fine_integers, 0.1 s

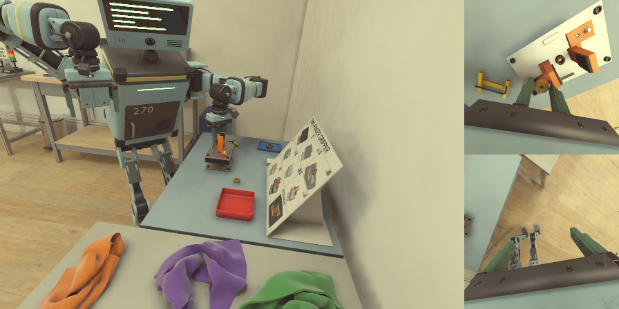R 407 -288 293, 0 0 -100, 0 -100 0, 110. L 403 181 104, 0 0 -100, 7 -100 0, 32. Base. Camera 1234 -396 531, -70 56 -45, 60 80 7
40741,-28797,29322,-31412,-8,-42,11000,40329,18145,10403,31367,1058,25,3214,0,0,0

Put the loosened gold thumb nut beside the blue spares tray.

40743,-28800,29316,-31410,-7,-41,11000,40337,18155,10401,30824,-5887,17,3214,7,-2,-1
